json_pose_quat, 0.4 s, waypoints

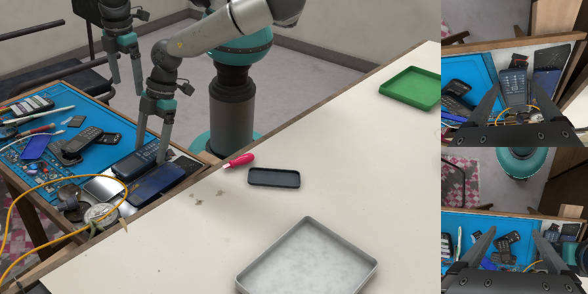R 398 -16 126, 0 0 -100, 0 100 0, 80. L 467 128 29, 36 1 -93, 1 100 1, 66. Camera 912 733 606, -60 -52 -61, -65 76 0
{"right": {"position": [0.398, -0.016, 0.126], "rotation": [0.001, 0.001, 1.000, 0.001], "gripper": 0.080}, "left": {"position": [0.467, 0.128, 0.029], "rotation": [0.183, 0.006, 0.983, 0.005], "gripper": 0.066}}

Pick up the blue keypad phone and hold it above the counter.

{"left": {"position": [0.466, 0.149, 0.085], "rotation": [0.184, 0.006, 0.983, 0.005]}}
